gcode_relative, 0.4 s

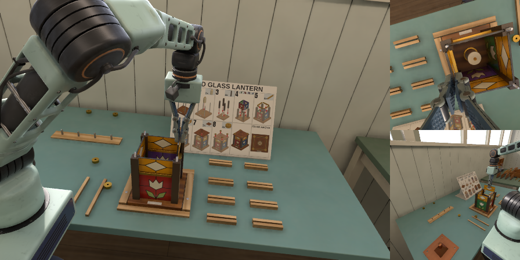R 301 -343 230, 1 1 -100, -1 100 1, 3. Base. Camera -375 -400 657, 86 2 -51, 7 -99 8

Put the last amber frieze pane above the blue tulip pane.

G91 G1 X0.0 Y-0.8 Z-3.5 A0.0 B0.0 C0.0 S0.2
